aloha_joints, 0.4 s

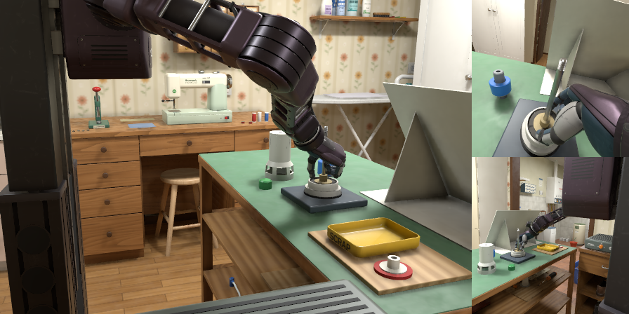R joints 67 45 -105 108 14 -46 120, 498 -72 65, 8 46 -88, 98 -18 0, 26, tips 13 13 105, 12 65 105, 5 37 62, -9 34 55, -18 33 50. Torso joints 772. Base. Camera 93 -977 334, 21 95 -23, 98 -21 0
[1.166, 0.781, -1.832, 1.888, 0.241, -0.799, 2.091, 0.32, 0.013, 0.013, 0.105, 0.012, 0.065, 0.105, 0.005, 0.037, 0.062, -0.009, 0.034, 0.055, -0.018, 0.033, 0.050, 0.772, 0.000, 0.000, 0.000]

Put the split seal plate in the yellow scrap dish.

[1.161, 0.779, -1.830, 1.887, 0.235, -0.801, 2.093, 0.22, 0.013, 0.020, 0.104, 0.013, 0.058, 0.105, 0.005, 0.037, 0.062, -0.009, 0.033, 0.055, -0.018, 0.033, 0.049, 0.772, 0.000, 0.000, 0.000]
